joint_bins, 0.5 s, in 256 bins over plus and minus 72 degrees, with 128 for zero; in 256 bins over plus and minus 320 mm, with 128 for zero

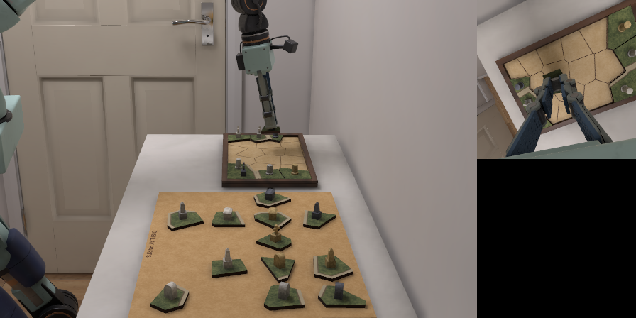R joints -29 51 -20 74 11 49 28, 661 162 94, 19 -7 -98, -30 -95 1, 15. Torso joints 366. Base. Camera 331 -1270 553, 16 92 -36, 99 -17 1

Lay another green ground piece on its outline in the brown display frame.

131 156 129 74 128 154 138 17 128 128 128 128
